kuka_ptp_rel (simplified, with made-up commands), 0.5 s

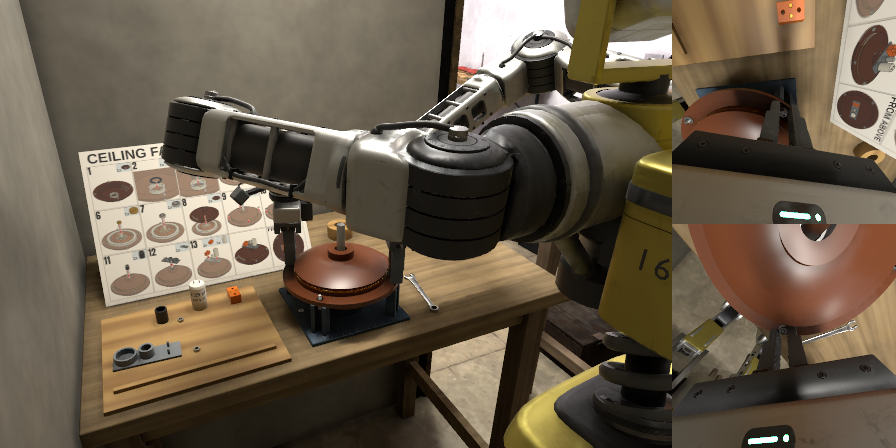R joints 101 0 -118 95 -80 61 24, 365 47 90, 0 0 -100, 91 -41 0, 11. L joints 93 32 -112 79 -83 70 111, 519 182 89, 0 0 -100, 91 -41 0, 13. Torso joints 430. Base. Camera -253 493 542, 80 -42 -42, -47 -88 -1

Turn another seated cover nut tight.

R: PTP_REL {A1 2.52, A2 -1.80, A3 -2.63, A4 0.15, A5 2.87, A6 -2.95, A7 46.52}
R: GRIP(6.3)
L: PTP_REL {A1 -0.64, A2 -0.53, A3 0.92, A4 -1.00, A5 -0.22, A6 0.53, A7 -47.23}
L: GRIP(7.3)
